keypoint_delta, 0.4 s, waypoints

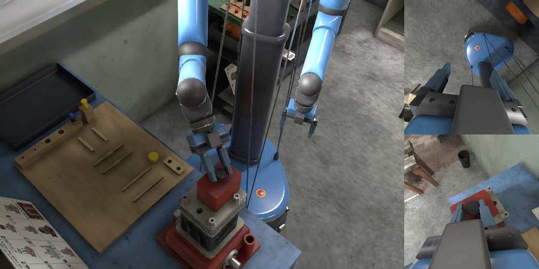R 65 904 600, 34 71 -62, -88 0 -48, 36. L 363 1149 957, 0 100 0, -93 0 36, 94. Base. Camera 2040, 2 78 63, 100 -2 0

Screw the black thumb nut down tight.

R496499481498500499506500503 L501499504500501498500500498 B499500500
